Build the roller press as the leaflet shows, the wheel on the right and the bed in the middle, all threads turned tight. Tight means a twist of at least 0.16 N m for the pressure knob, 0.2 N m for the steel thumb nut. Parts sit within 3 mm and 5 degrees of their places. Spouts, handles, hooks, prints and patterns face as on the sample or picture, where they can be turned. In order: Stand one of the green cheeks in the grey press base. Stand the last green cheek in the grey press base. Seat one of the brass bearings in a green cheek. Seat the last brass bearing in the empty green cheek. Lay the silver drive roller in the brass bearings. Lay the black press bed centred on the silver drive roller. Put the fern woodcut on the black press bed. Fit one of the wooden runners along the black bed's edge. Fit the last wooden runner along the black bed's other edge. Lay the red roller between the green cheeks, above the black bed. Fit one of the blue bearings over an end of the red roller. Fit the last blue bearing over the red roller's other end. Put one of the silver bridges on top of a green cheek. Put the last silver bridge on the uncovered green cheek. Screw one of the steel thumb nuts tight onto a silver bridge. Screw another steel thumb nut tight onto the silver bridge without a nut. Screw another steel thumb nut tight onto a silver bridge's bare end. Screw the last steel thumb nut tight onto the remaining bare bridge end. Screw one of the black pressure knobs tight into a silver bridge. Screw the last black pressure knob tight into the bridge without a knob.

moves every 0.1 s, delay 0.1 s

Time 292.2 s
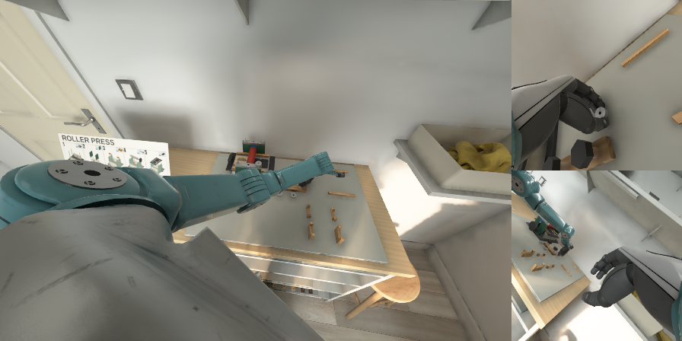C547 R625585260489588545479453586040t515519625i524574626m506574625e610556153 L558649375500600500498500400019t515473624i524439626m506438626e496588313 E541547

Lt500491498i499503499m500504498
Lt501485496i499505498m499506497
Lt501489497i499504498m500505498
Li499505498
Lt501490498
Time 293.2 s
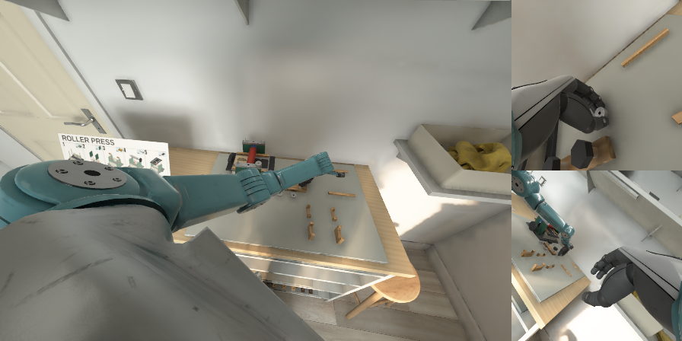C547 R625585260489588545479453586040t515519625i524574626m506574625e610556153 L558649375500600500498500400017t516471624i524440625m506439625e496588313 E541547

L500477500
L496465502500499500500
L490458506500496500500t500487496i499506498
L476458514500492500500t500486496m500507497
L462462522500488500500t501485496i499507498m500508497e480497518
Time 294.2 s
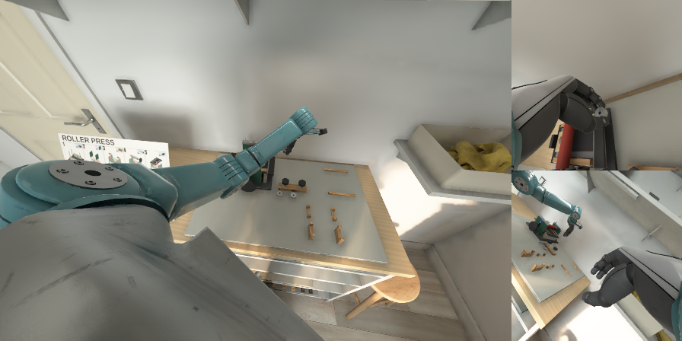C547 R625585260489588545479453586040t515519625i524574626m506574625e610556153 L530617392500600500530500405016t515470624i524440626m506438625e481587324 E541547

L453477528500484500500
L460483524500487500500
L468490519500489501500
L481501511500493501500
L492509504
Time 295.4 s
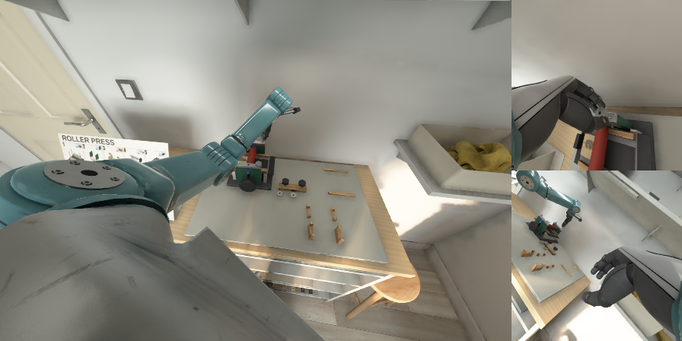C547 R625585260489588545479453586040t515519625i524574626m506574625e610556153 L508611405500600500553500415016t515470624i524440626m506438625e474582331 E541547

L501505501
L501506501
L501506500
L500505500
L500505500
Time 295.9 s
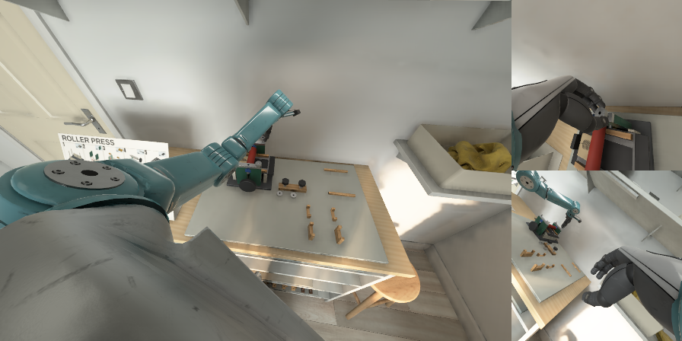C547 R625585260489588545479453586040t515519625i524574626m506574625e610556153 L508614405500600500553500415016t515470624i524440626m506438625e474582330 E541547

L500506500
L500506500
L500505500
L500504500
L500500500
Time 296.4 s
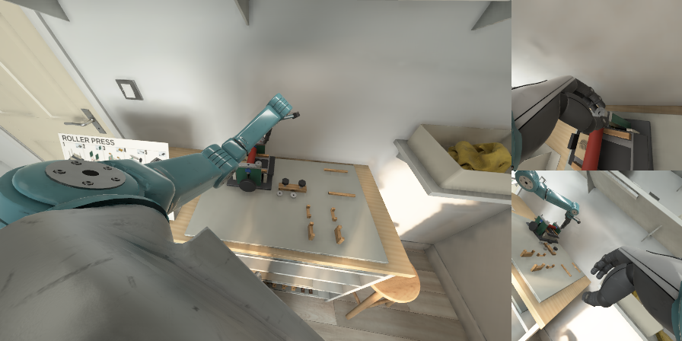C547 R625585260489588545479453586040t515519625i524574626m506574625e610556153 L508616405500600500553501415016t515471624i524441626m506439625e474583330 E541547

hold
hold
hold
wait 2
L500500499500510499500
L499500498500522499500
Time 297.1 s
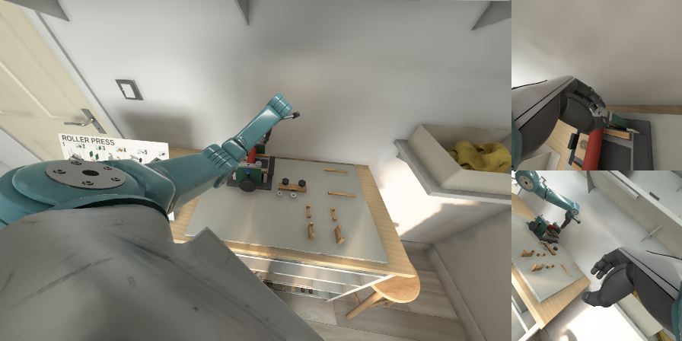C547 R625585260489588545479453586040t515519625i524574626m506574625e610556153 L508616405500600500553500415016t515471624i524441626m506439625e474583330 E541547

L499501499500539500500
L499501499500552500500
L499500499500560500500
L499501499500561500500i498508497
L500501499500559500500
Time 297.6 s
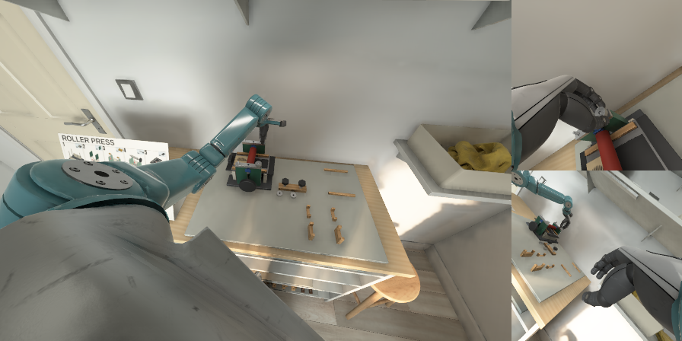C547 R625585260489588545479453586040t515519625i524574626m506574625e610556153 L508616405500600500482500402016t516470624i524440626m506438625e456587329 E541547

L499500499500557500500
L499500500499553499500
L499500500499550499500
L499500500500542499500
L500500500500525500500
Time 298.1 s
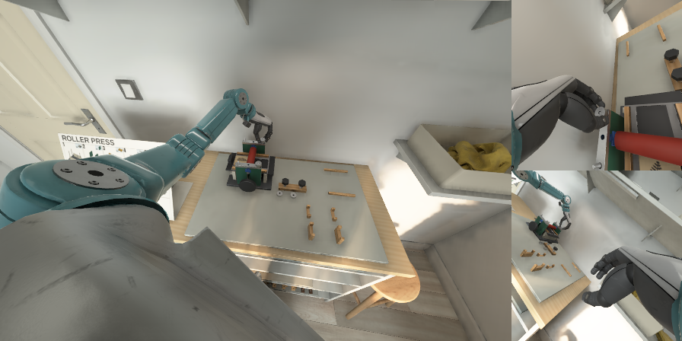C547 R625585260489588545479453586040t515519625i524574626m506574625e610556153 L508616404500600500405500469016t516470624i524440626m506438625e455574338 E541547

hold
L499500500500501500500
L499500500t499486495
Lt499488496i499507497
Lt500494499i499503499m500503499
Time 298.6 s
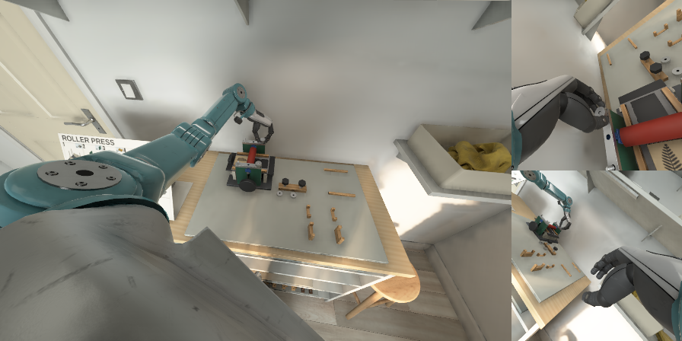C547 R625585260489588545479453586040t515519625i524574626m506574625e610556153 L508616404500600500402500483016t516470624i524440626m506438625e456572339 E541547

L499500501t501500500i500499500m500499500
L494500507t500501500i500499500
L488500514t500502500i500499500m500499500
L488500505t500503500i499500500m500498500
L493501486501499501500t500503500i498503499m500497500
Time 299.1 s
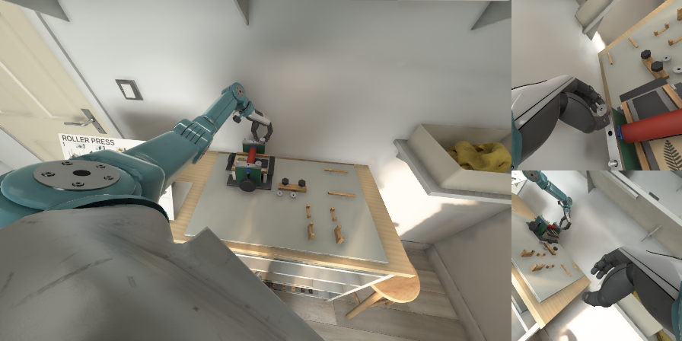C547 R625585260489588545479453586040t515519625i524574626m506574625e610556153 L506616407501600500402501483022t517471624i526432627m506437626e458569340 E541547

L501502474500499501500t500501500i498506498
L512502476i499509497
L518502489499500500500i499506498m501507498
L516500514500499500500i500501500m500506498
L506500529500499500500t499499500i500497501m500501499
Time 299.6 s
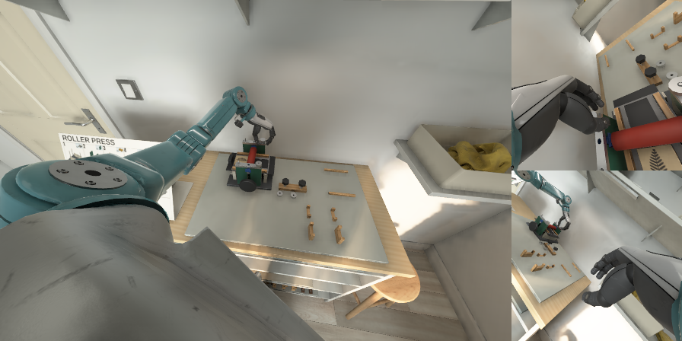C547 R625585260489588545479453586040t515519625i524574626m506574625e610556153 L510616400500600500402500481024t517474624i523437625m506433626e453577337 E541547

L491500529m500499500
L482500520t492494499
L484500501500499500500t495493499
L487500484t499498500
L496500474e466529487
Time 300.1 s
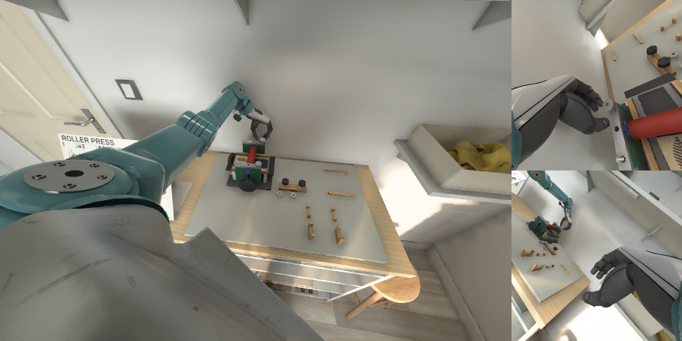C547 R625585260489588545479453586040t515519625i524574626m506574625e610556153 L506616409500600499402500480024t515473624i523434625m507434625e460567340 E541547

L508501468
L516501478499500500500i500509498
L519501498i500504499m500506498
L513500518500499500500i500501500
L502501529i500499500m500501500
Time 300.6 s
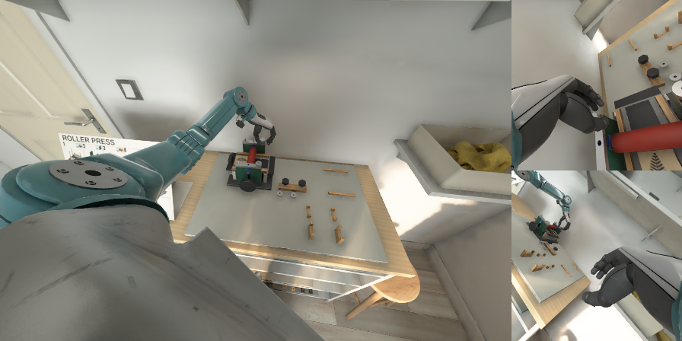C547 R625585260489588545479453586040t515519625i524574626m506574625e610556153 L511616401500600500402500479023t515472625i524435625m506433625e453576337 E541547

L490500528
L482499516i500499500
L482501498500499500500t494493498
L488500480t499498499
L500499469
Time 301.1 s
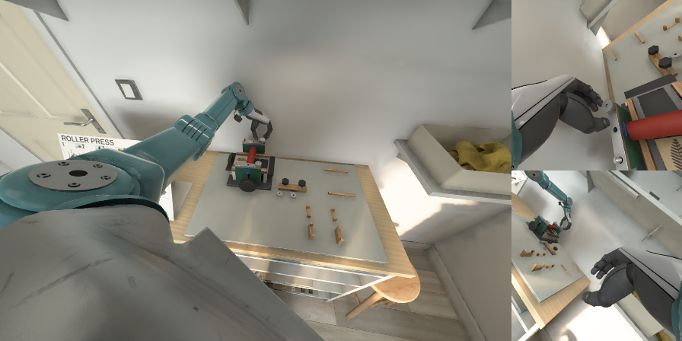C547 R625585260489588545479453586040t515519625i524574626m506574625e610556153 L506616408500600500403500477024t515473624i524433625m506434625e457569339 E541547

L513501472t501501500i500507499
L519502485499500500500i500507499
L516500510i500502500m500506499
L507500528500499500500m500501499
L492500530i500499500m500499500
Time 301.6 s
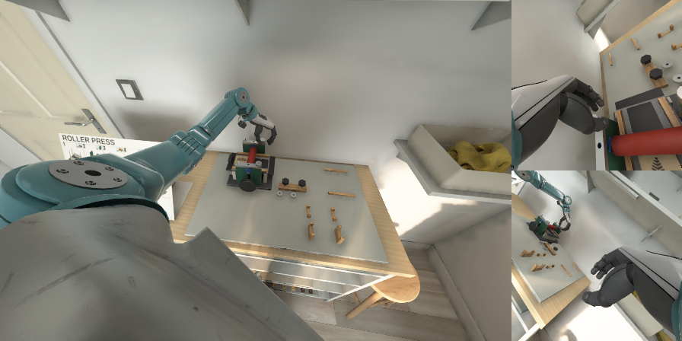C547 R625585260489588545479453586040t515519625i524574626m506574625e610556153 L511616402500600500403500476023t515472624i524435625m506434625e454576337 E541547

L481500523501499500500t493495500m500499500
L482501502t493492499
L486500482t498498500
L499499471t501500500
L512500468t501501500
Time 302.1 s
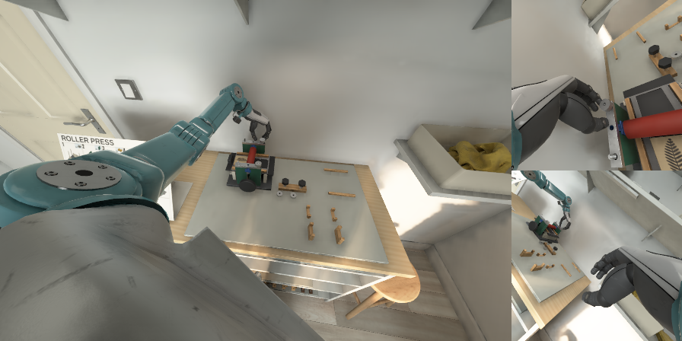C547 R625585260489588545479453586040t515519625i524574626m506574625e610556153 L505616407500600500403501474026t514472624i524428626m506434625e453572338 E541547

L518501483499499500500i500508499
L518501506i500502500m500506499
L508501525m500502500
L495501532
L482500523501499500500t495496499m500499500
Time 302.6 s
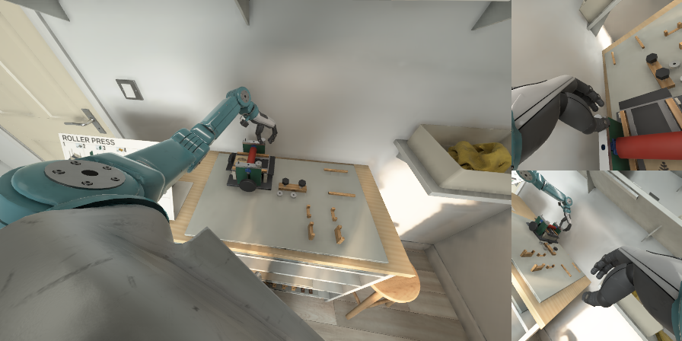C547 R625585260489588545479453586040t515519625i524574626m506574625e610556153 L512617404500600499404500473027t520476625i524434625m506434625e456574338 E541547

L479499505t493492499
L486500483t498497500
L499499469500499500500t500499500
L512501470t501500500
L520502482i500507499m501504499
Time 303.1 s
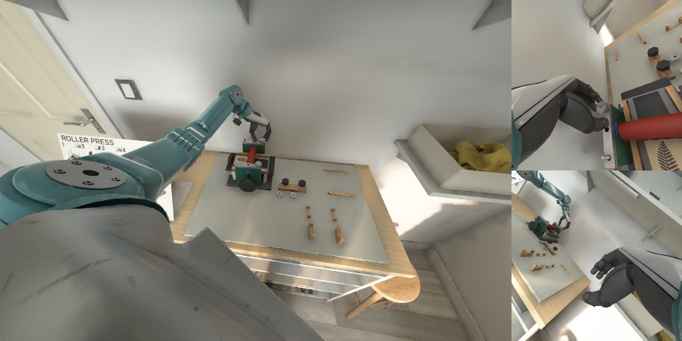C547 R625585260489588545479453586040t515519625i524574626m506574625e610556153 L506616403501600501404501472028t514472624i524428627m506430626e450576336 E541547

L517501506i500502499m501507498
L509500527500499500500m500502499
L493500530i500499500
L481500524501499500500
L480501506t491492498
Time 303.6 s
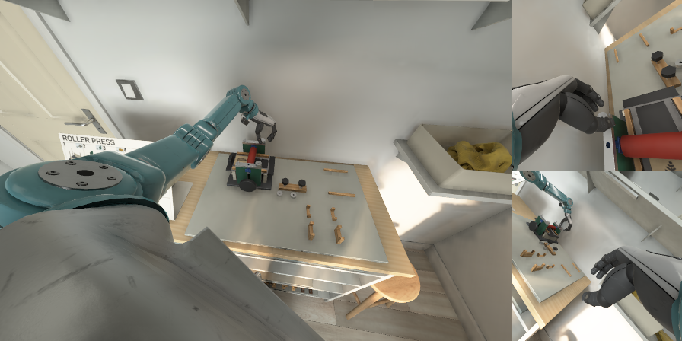C547 R625585260489588545479453586040t515519625i524574626m506574625e610556154 L510616407500600499404500471030t522480625i524434625m506434625e458572339 E541547

L486501483t497497499
L500499469500499500500t500499500
L513500468
L519502485i499508498
L518501507500500500500i500502500m500506499
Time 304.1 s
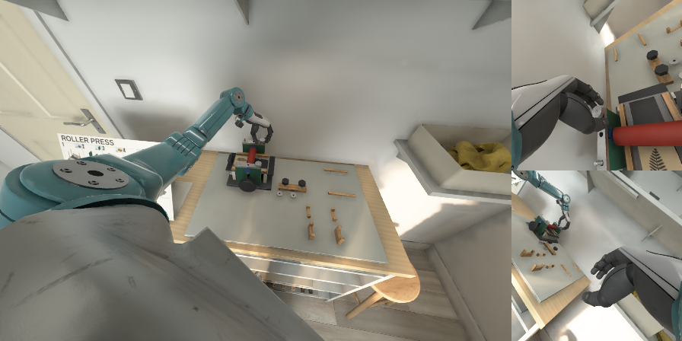C547 R625585260489588545479453586040t515519625i524574626m506574625e610556153 L508616400500600500405500469027t515472624i524432626m506429626e449578335 E541547

L507500525500499500500m500502500
L492500532m500500501
L481500522t494497499m500499500
L479500505t492492499
L487501483500499500500
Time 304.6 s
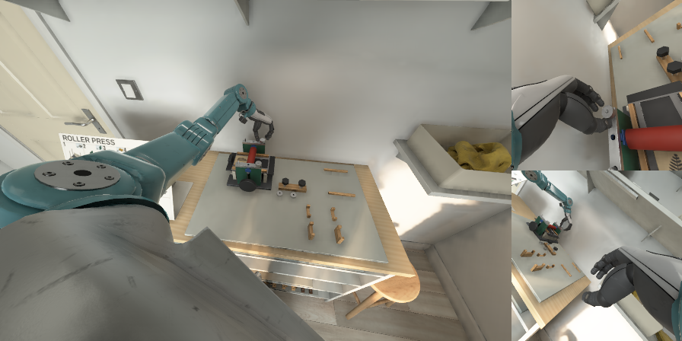C547 R625585260489588545479453586040t515519625i524574626m506574625e610556153 L508616409500600500405500468026t517475625i524434626m506434626e458571339 E541547

L500499469t500499500
L514500470t501501500
L521501483499500501500t501501500i499507498m501504499
L517501507m501507498
L507500527500499500500i499500500m500502500
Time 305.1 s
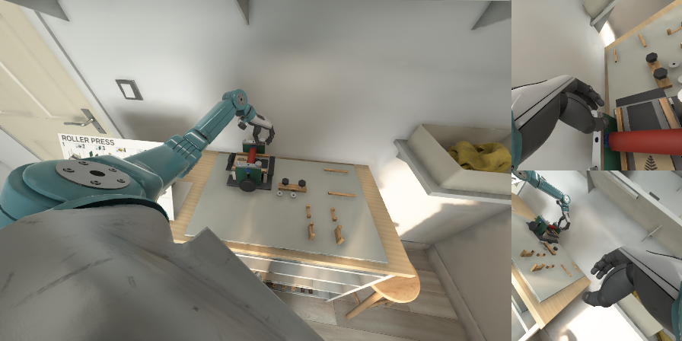C547 R625585260489588545479453586040t515519625i524574626m506574625e610556153 L510617400500600500406500467025t515473624i524434625m506432625e450579335 E541547

L492500529i500499500
L481500523t494496499
L487501506t491492498
L500501485t497496499
L505500481t500499500
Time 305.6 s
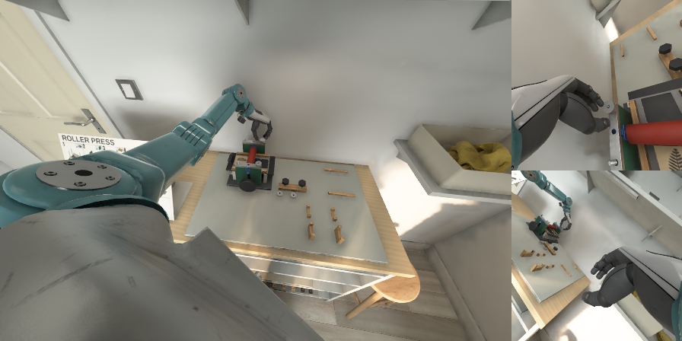C547 R625585260489588545479453586040t515519625i524574626m506574625e610556153 L507617409500600500406500466024t515473624i524434625m506434625e456572338 E541547

hold
L500500499
hold
hold
L500499500
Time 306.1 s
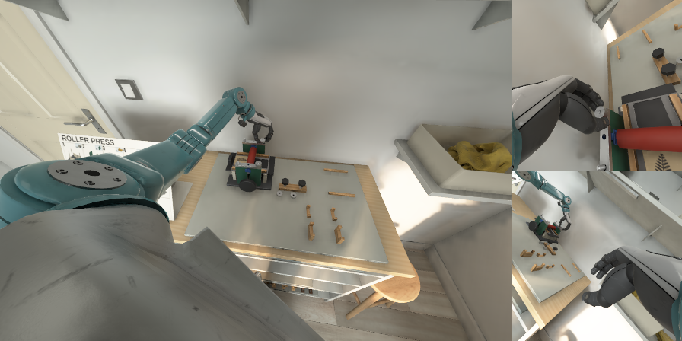C547 R625585260489588545479453586040t515519625i524574626m506574625e610556153 L508617404500600500406500466023t515472624i524434625m506434625e452576336 E541547

L499499502
L492500508
L486501510
L491501495500499500500i500501500
L502501476i499504500e477515490
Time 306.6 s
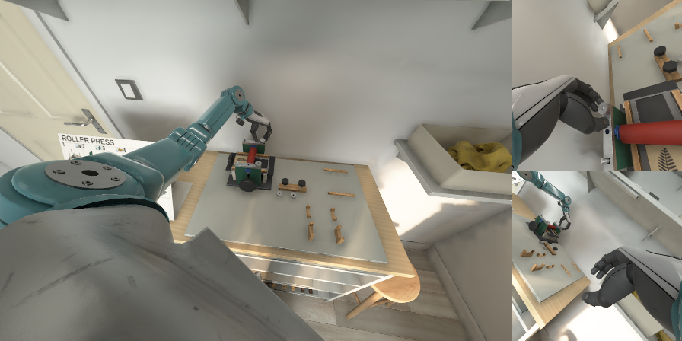C547 R625585260489588545479453586040t515519625i524574626m506574625e610556153 L505617407500600500406500466026t515472624i524429626m506434625e451575337 E541547

L514501474i499508499
L521501485i499509499
L517500508i500502500m501507498
L505500527m500502499
L490501529i500498500
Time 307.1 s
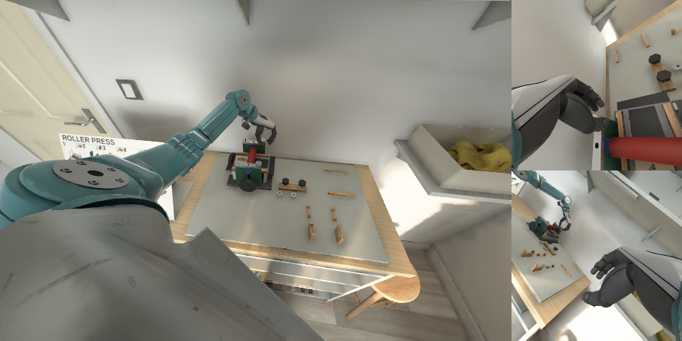C547 R625585260489588545479453586040t515519625i524574626m506574625e610556153 L511617402500600500406500465023t515472624i523436625m506434626e452577336 E541547

L478501522t492496499m500499500
L478501505i500499500
L488501482t495496499
L503499469t499499500
L517500468t501500500
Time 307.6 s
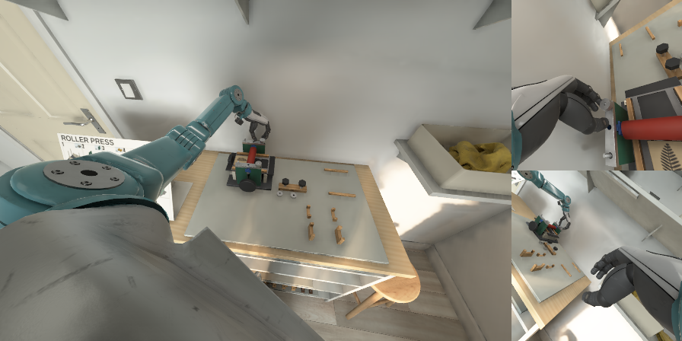C547 R625585260489589545479453586040t515519625i524574626m506574625e610556152 L504617406500600501406501465026t514472624i523429626m506433625e450575336 E541547

L522501484i501510498
L518500507i500504499m501506498
L504500526i500501500m500502500
L490501531i500499500
L480500520
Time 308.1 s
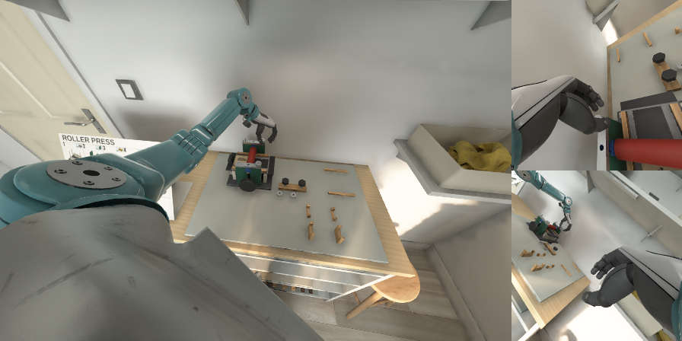C547 R625585260489588545479453586040t515519625i524574626m506574625e610556153 L511617406500600499406499465029t522479625i524434625m507434625e456573339 E541547

L480500502t492492499
L489501481t498497500
L501499471t500499500
L508501482t501501500i500506499
L510501500i500509499
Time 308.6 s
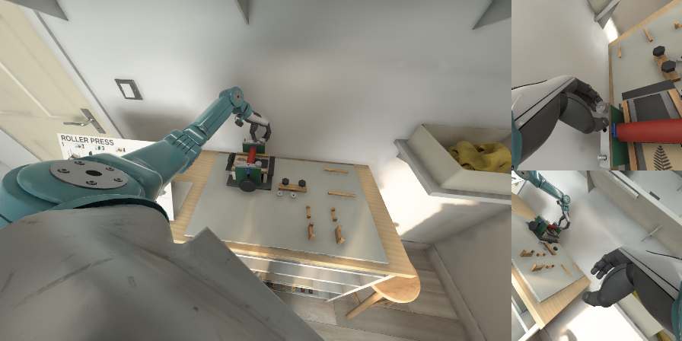C547 R625585260489588545479453586040t515519625i524574626m506574625e610556152 L505616404500600501406501465028t514472624i524427626m506431626e448577335 E541547

L507500506i500506499m501506498
Lm501504498
Li500499500m500501499
Lm500499500
hold
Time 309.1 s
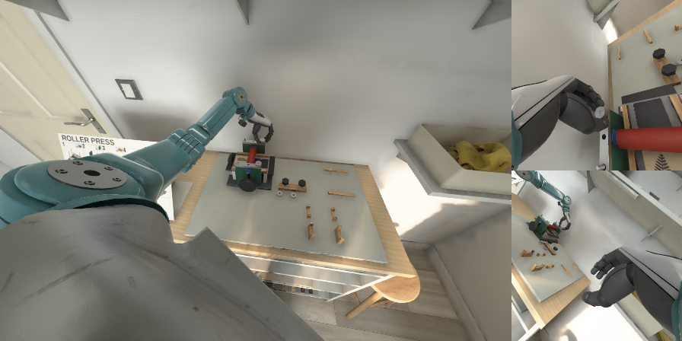C547 R625585260489588545479453586040t515519625i524574626m506574625e610556153 L508617404500600500406500465023t515473624i524436625m507435625e452576336 E541547

hold
L500500501
L495500505
L487500511
L488500504
L496501484
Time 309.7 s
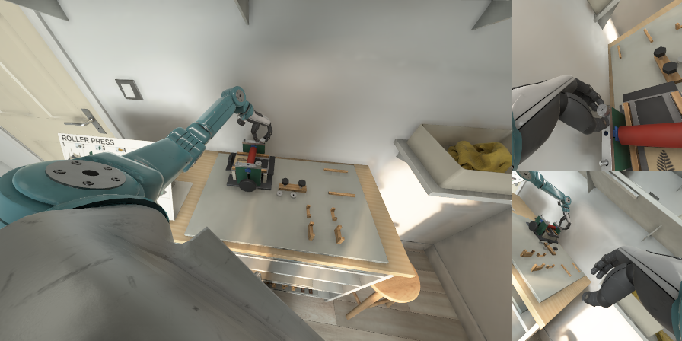C547 R625585260489588545479453586040t515519625i524574626m506574625e610556153 L506617406500600500406500466025t515473624i525431626m507434625e452574337 E541547

L507501474i498506499
L518501479i498508499
L520501495m501508498
L512499520i501500500
L498500530m500501500
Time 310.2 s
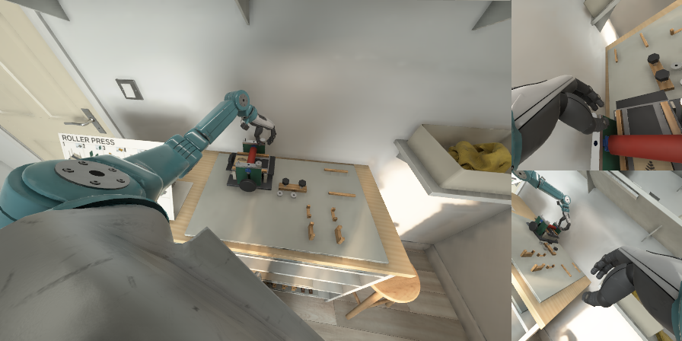C547 R625585260489588545479453586040t515519625i524574626m506574625e610556153 L511617400500600500406500465024t515473624i523435625m507433625e450578335 E541547

L483500527
L478500513t492492499i500499500
L483501490t496494499
L496500473t499498500
L510500467
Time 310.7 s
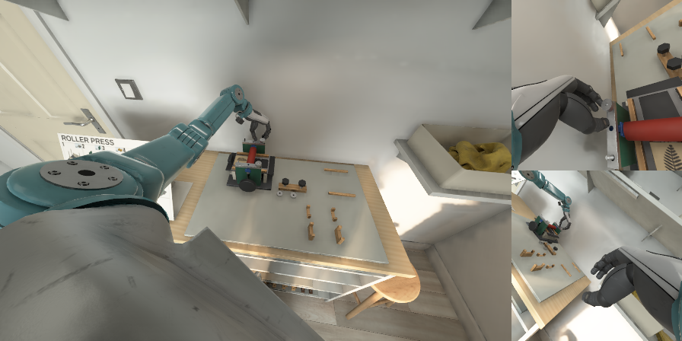C547 R625585260489588545479453586040t515519625i524574626m506574625e610556153 L505617407500600500406500465025t514473624i524432626m507434625e452574337 E541547

L518501477t501501500i500509499
L522502494i499507499
L512499518i500502500
L497500532i500499500
L484500527i500499500
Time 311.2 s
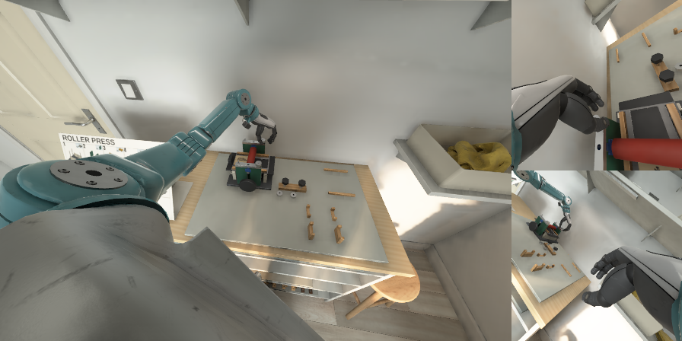C547 R625585260489588545479453586040t515519625i524574626m506574625e610556153 L511617404500600499406500466027t521477625i524435625m507434625e456574338 E541547

L478499512t492493499
L483501491t496494499
L496500472t499498500
L506500474
L509501493i501509499
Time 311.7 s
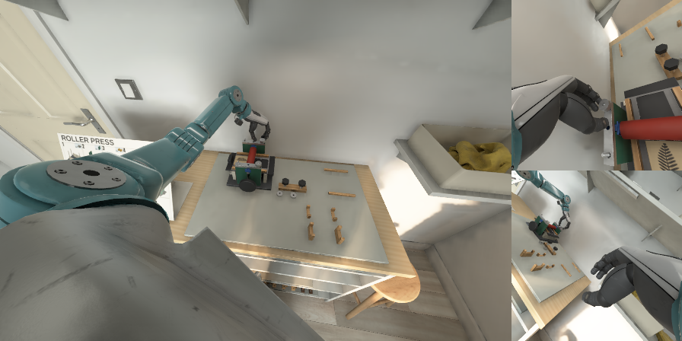C547 R625585260489588545479453586040t515519625i524574626m506574625e610556153 L505616405501600501406501465027t514472624i523426626m507434625e449576336 E541547

L509501504i500508499
Li500505499m500505499
Li500501500m500502500
Li500498500m499500500
L500500500m500499500
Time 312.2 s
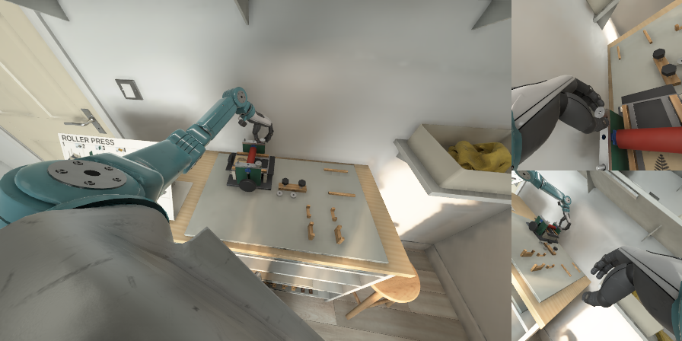C547 R625585260489588545479453586040t515519625i524574626m506574625e610556153 L508617404500600500406500465022t514472624i524436625m506435625e452576336 E541547

L500500500500499500500t501502500i500497500m500497500
L501500500500494500500
L500500500500486500500
L500500500500470500500t500501500e496522486
L500501500500453500500e503530480
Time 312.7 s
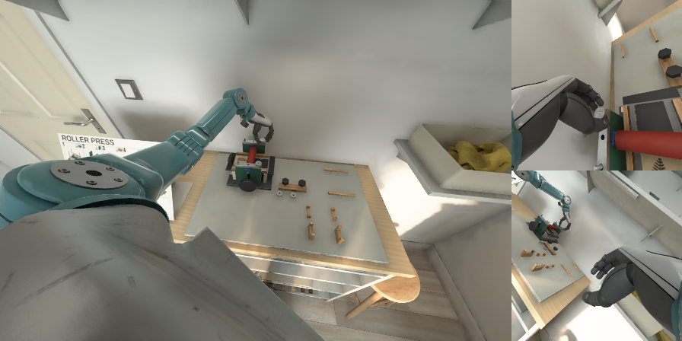C547 R625585260489588545479453586040t515519625i524574626m506574625e610556153 L508617404500600500410500456027t515474624i524432625m506432625e450578335 E541547

L500501500500443500500
L500500500500440500500
L500500500500439500500
L500500500500439501500
L501499500500439501500
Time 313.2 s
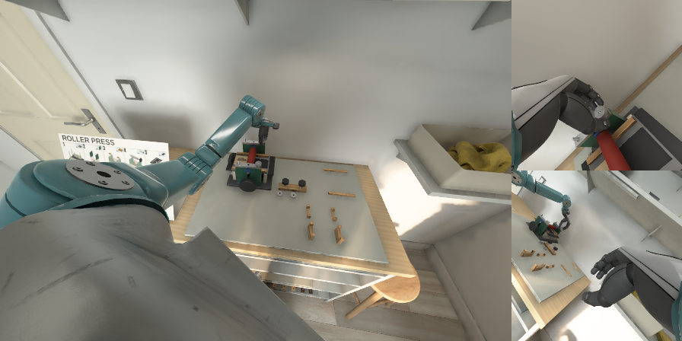C547 R625585260489588545479453586040t515519625i524574626m506574625e610556153 L508617404501600499486499401027t515474624i524432625m506432625e458589328 E541547

L501499500500440501500
L501499500500449501500
L501500499500459501500
L501500499500464501500
L500500499500472501500
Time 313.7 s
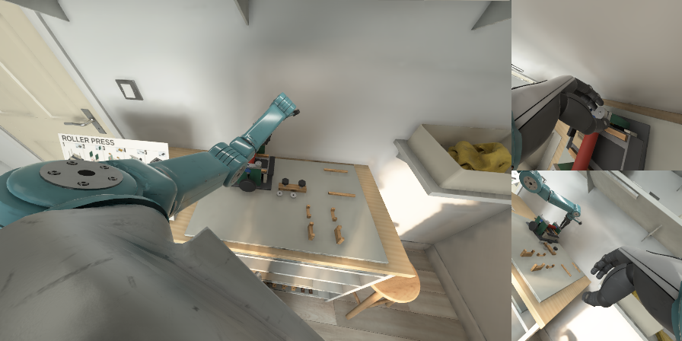C547 R625585260489588545479453586040t515519625i524574626m506574625e610556153 L508617405501600500574499432027t515474624i524432625m506432625e482579329 E541547

L500499499500486501500
hold
hold
L500500500500500500500
hold
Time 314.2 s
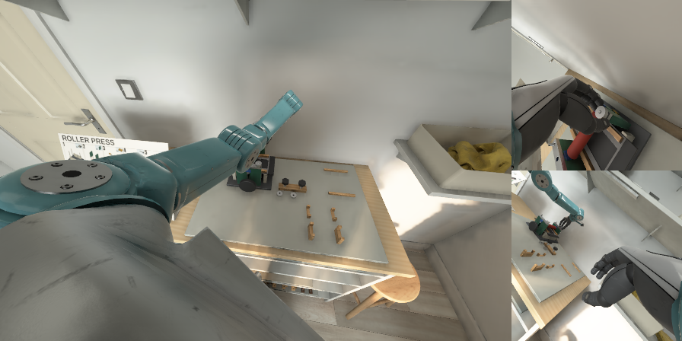C547 R625585260489588545479453586040t515519625i524574626m506574625e610556153 L508617404500600500588500453027t515474624i524432625m506432625e490569331 E541547

Lt500497500i500502500m500502500
L500500500500501500500t500495500i500505500m500505500
L500500500500502500500t500495500
L499500501500504500500t500495500i500505500m500505500
L500500501500506500500t500496499i499503499m500502499
L500500500500510500500t502481494i498509497m500508497e487514499
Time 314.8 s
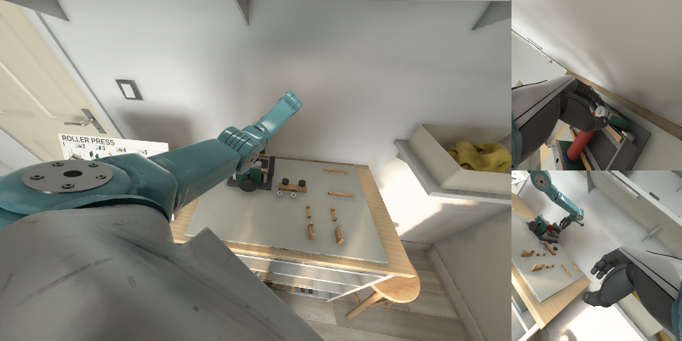C547 R625585260489588545479453586040t515519625i524574626m506574625e610556153 L508617404500600500587500450019t515471625i524436626m506437625e489571331 E541547

L500501500500515500500t503469486i497515494m499513493
L499500500500523500500t504467485i497517494m499514493
L499500500500529500500t503467485i497518494m499514494
L499499501500532500500t502466484i497519493m500515493
L499499502500533500500t499468485m501513494
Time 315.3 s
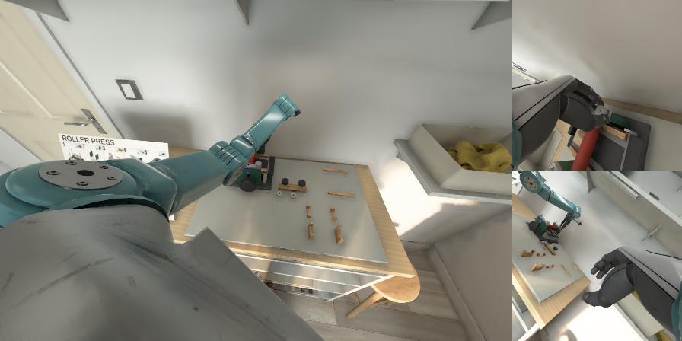C547 R625585260489588545479453586040t515519625i524574626m506574625e610556153 L508617404500600500566500425013t519467624i523437625m505440624e479581329 E541547

L500499502500533499500t496471487i498518493m501510495
L501499502500532499500t493473488i498516494m501508496
L502499502500526500500t492475490i498515495m500506497
L502499501501518500500t491477491i498514495m500505498
L502499501501513499500t489479492i498513496
